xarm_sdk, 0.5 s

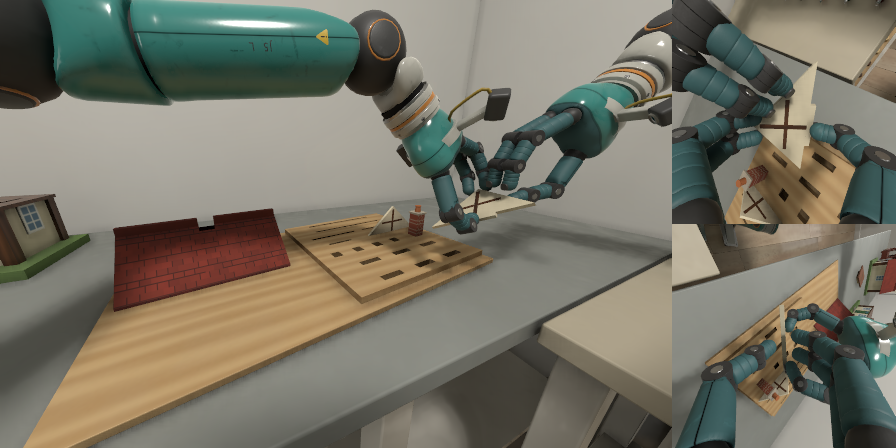R 439 -286 143, 1 72 -70, -1 70 72, 16, tips 0 -17 145, 12 16 147, -12 16 147. L 460 -259 115, 0 -70 -71, -64 55 -54, 47, tips 0 35 131, 12 -29 131, -12 -30 131. Base. Head -9 18. Camera 187 -15 187, 94 -15 -31, -16 -99 0
right.set_servo_cartesian([439.2, -286.0, 142.6, 134.3, 0.7, -179.9])
right.set_gripper_position(110)
right.move_thumb(0.0, -17.3, 145.3)
right.move_index(11.5, 15.9, 146.8)
right.move_middle(-11.5, 16.2, 146.9)
left.set_servo_cartesian([459.8, -259.2, 115.3, -142.9, -26.5, -149.2])
left.set_gripper_position(319)
left.move_thumb(0.0, 34.8, 131.1)
left.move_index(11.5, -29.5, 131.3)
left.move_middle(-11.5, -29.9, 131.1)
base.move(0.0, 0.0, 0.0)
head.move(-9.0, 18.0)

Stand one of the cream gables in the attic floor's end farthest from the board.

right.set_servo_cartesian([439.2, -272.9, 130.4, 134.3, 0.8, -179.9])
right.move_thumb(0.0, -17.6, 145.2)
right.move_index(11.5, 15.5, 146.6)
right.move_middle(-11.5, 16.5, 147.0)
left.set_servo_cartesian([459.7, -259.1, 115.4, -142.9, -26.5, -149.2])
left.set_gripper_position(217)
left.move_thumb(0.0, 29.9, 129.2)
left.move_index(11.5, -26.4, 130.5)
left.move_middle(-11.5, -25.7, 129.8)
base.move(-0.1, 0.1, 0.0)
head.move(-9.2, 18.0)
